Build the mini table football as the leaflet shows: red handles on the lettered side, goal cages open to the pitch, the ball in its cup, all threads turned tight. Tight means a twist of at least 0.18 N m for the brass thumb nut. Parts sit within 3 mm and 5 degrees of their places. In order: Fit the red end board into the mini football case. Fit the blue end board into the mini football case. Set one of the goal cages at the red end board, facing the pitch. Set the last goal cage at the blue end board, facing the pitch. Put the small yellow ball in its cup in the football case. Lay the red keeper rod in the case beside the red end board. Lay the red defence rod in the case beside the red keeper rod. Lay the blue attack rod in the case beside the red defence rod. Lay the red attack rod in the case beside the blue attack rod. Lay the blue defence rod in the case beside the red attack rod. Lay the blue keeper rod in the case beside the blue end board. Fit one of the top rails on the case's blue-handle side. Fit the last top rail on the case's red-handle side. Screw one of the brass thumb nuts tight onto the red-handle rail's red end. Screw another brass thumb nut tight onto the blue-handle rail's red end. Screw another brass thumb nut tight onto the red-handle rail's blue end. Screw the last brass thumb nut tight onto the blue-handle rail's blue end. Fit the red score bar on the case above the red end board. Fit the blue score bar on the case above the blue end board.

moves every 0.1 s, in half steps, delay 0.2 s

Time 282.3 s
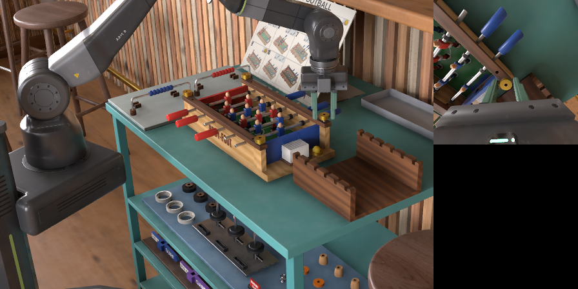C528 R557704659500600500599500511033e476600657

R497498500499380498500
R497498500500380500500
R497498500500380500500
R499498498500388500467
R497496500500428500500
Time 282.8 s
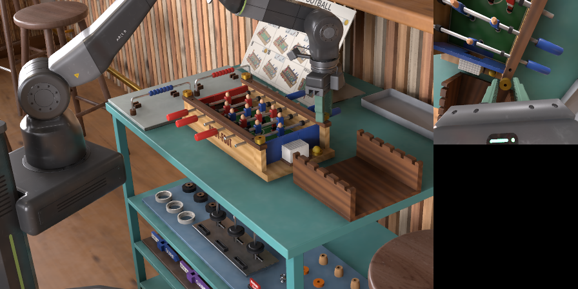C528 R557704659500600500544500590033e476600657

hold
R497498500
hold
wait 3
R498498501502548499500
R498498501502598499500
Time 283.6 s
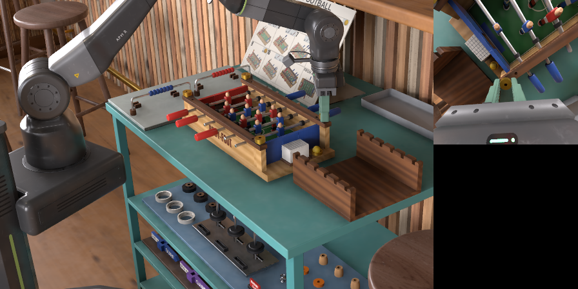C528 R557704658500600500503500600024e476600657

R498498501500620500500
R498498501500620500500
R498498501500620500500
R498498501500620500500
R497498500500620500500
